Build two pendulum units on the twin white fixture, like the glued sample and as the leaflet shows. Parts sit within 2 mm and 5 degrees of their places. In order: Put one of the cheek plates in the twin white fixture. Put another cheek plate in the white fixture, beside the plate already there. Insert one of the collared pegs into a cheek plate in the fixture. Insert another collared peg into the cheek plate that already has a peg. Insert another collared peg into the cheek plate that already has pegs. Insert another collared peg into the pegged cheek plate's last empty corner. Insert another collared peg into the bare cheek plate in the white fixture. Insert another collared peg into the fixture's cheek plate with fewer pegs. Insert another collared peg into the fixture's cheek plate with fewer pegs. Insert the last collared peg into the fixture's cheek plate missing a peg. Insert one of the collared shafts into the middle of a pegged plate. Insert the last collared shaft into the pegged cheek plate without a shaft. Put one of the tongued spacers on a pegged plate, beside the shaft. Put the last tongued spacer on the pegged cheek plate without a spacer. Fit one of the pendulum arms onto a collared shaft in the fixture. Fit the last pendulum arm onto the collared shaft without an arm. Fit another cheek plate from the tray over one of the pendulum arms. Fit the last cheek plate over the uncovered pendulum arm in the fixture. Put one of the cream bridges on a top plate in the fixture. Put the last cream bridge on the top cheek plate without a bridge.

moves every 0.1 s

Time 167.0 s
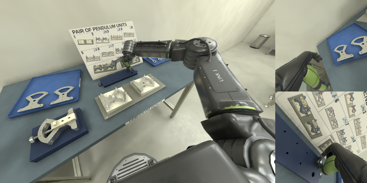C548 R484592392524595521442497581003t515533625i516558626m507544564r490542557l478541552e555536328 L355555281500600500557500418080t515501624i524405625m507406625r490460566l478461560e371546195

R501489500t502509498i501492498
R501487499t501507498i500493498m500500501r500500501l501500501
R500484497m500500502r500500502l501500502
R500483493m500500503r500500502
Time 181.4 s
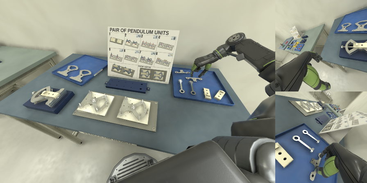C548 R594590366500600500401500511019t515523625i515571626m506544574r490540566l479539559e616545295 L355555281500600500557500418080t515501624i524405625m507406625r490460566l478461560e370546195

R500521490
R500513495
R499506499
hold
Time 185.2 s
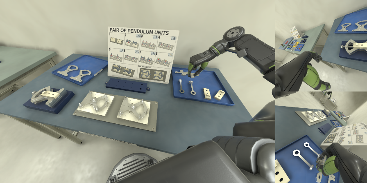C548 R578581357499600500400499496007t515531624i515561625m507545563r490542556l478541551e619546291 L355555281500600500557500418080t515501624i524405625m507406625r490460566l478461560e370546196

R448496475500485501500e498495503
R447496475500485501500e496495506
R448496475500485502500e494495509
R448496475500484502500
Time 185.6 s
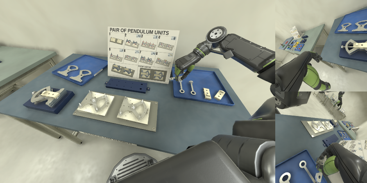C548 R556579346498600500404498473007t515531624i515561625m507545563r490542556l478541551e617544293 L355555281500600500557500418080t515501624i524405625m507406625r490460566l478461560e370546196

R447496475500484502500
R446496477500485502500
R446496478500485502500e480488523
R446496479500485502500e475486526
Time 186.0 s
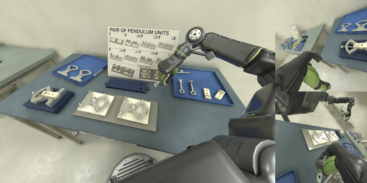C548 R532578336496600500413496452007t515531624i515561625m507545563r490542556l478541551e611540302 L355555281500600500557500418080t515501624i524405625m507406625r490460566l478461560e370546196

R446496481501485502500e470486528
R445496483501485502500e465487529
R445496484500484502500e459488530
R445496486500485502500e455491529
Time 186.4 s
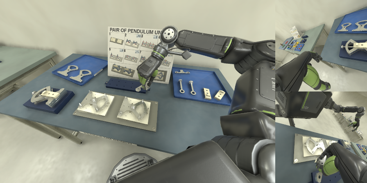C548 R508577329494600499426495433007t515531624i515561625m507545563r490542556l478541551e595534314 L355555281500600500557500418080t515501624i524405625m507406625r490460566l478461560e371546196

R444496487501485502500e450492527
R444496489501485502500e445492524
R444496490501485502500e442493520
R444495491501485502500e439497516
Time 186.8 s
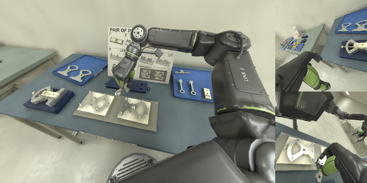C548 R484575324493600499444495418007t515531624i515561625m507545563r490542556l478541551e572530325 L355555281500600500557500418080t515501624i524405625m507406625r490460566l478461560e371546195

R445496491501485502500e438499511
R445496491502485502500e436499505
R445495491502486502500
R445496491502486502500
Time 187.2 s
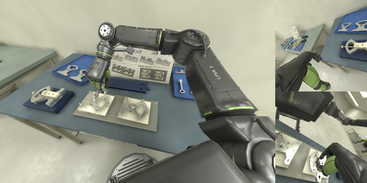C548 R459573320491600498463495407007t515531624i515561625m507545563r490542556l478541551e544530327 L355555281500600500557500418080t515501624i524405625m507406625r490460566l478461560e371546196

R447497492502486502500
R456501493501488501500
R467506494501491501500
R480509496501495501500
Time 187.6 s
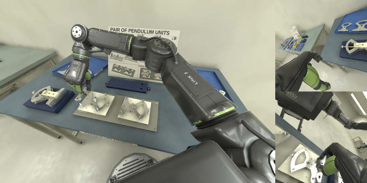C548 R441575317490599498479496402007t515531624i515561625m507545563r490542556l478541551e519534321 L355555281500600500557500418080t515501624i524405625m507406625r490460566l478461560e371546196

R492509498501498501500
R499505500
Re498505500
hold
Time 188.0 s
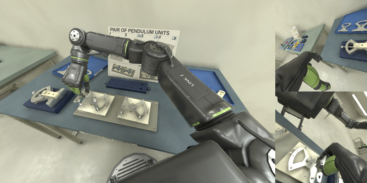C548 R440578317489599499480496402007t515531624i515561625m507545563r490542556l478541551e516536320 L355555281500600500557500418080t515501624i524405625m507406625r490460566l478461560e371546196

hold
hold
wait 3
R502499499
R503499499
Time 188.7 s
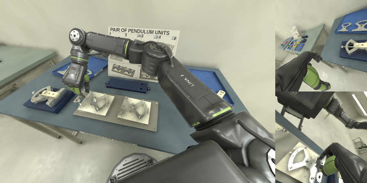C548 R440578317489599499480497402007t515531624i515561625m507545563r490542556l478541551e516537320 L355555281500600500557500418080t515501624i524405625m507406625r490460566l478461560e371546196

hold
hold
hold
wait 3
R502503500500500502500
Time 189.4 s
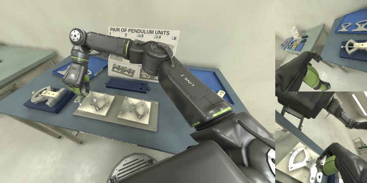C548 R440578317489599499480497402007t515531624i515561625m507545563r490542556l478541551e516537321 L355555281500600500557500418080t515501624i524405625m507406625r490460566l478461560e371546196

R502506501501500503500
R502507502501500503500
R502506501500500502500
R501504500
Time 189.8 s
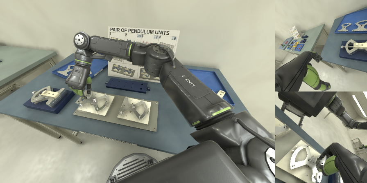C548 R440581318486599499480496402007t515531624i515561625m507545563r490542556l478541551e519539322 L355555281500600500557500418080t515501624i524405625m507406625r490460566l478461560e371546196

hold
hold
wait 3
R502500499
R501502499
